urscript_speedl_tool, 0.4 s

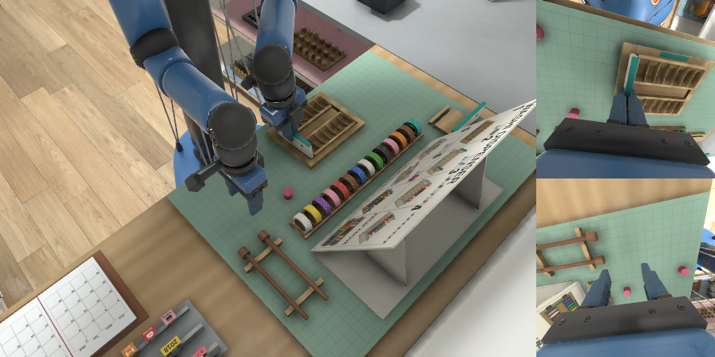R -81 725 438, 0 100 0, -67 0 74, 54. L 16 759 634, 16 99 7, 72 -16 67, 7. Base. Camera 832, -4 83 55, 100 5 0

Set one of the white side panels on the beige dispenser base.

speedl(in_tool([0.000, 0.000, 0.000, 0.00, 0.00, 0.00]), a=5) # right
rq_move(109) # right
speedl(in_tool([0.003, 0.016, 0.013, 0.36, 0.05, 0.01]), a=5) # left
rq_move(254) # left
set_base([0.000, 0.000, 0.000])
